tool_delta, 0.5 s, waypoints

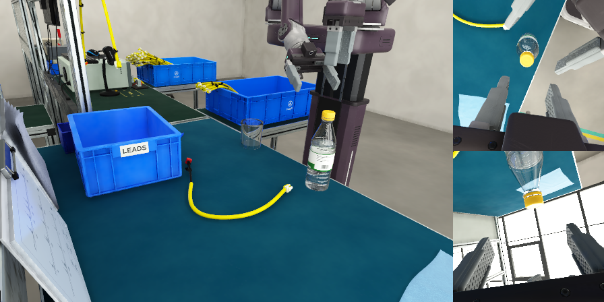R 237 150 787, 18 50 -85, 98 -3 19, 94. L 265 83 743, 0 100 0, 73 0 68, 50. Camera 425, 1 40 92, 100 -3 0

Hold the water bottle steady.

R511514512495499494500 L501496504501500506500
